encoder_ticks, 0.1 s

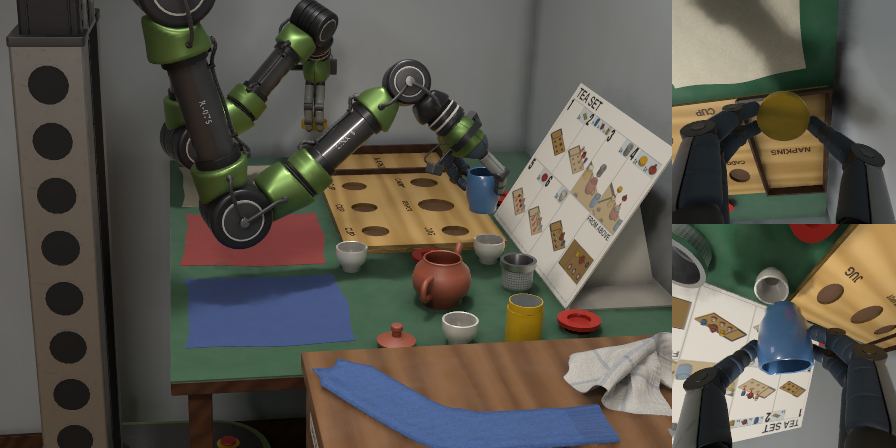R joints -14 8 121 -23 -83 -110, 595 -102 144, 44 36 -82, -64 77 0, 48, tips 0 -33 145, 12 34 147, -12 32 147. L joints 26 -4 138 -32 -105 -143, 350 414 112, 0 -1 -100, 18 98 -1, 47, tips 0 32 145, 12 -33 146, -12 -31 146. Torso joints 521. Base. Camera 159 -1870 763, 10 93 -36, 100 -10 2
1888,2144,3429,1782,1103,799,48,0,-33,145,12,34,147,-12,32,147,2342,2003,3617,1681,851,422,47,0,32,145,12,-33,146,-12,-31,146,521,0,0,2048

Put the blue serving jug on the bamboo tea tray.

1788,2135,3401,1712,1100,886,34,0,-18,141,12,21,145,-12,20,144,2343,2003,3617,1681,851,422,32,0,19,142,12,-20,144,-12,-21,145,521,0,0,2048
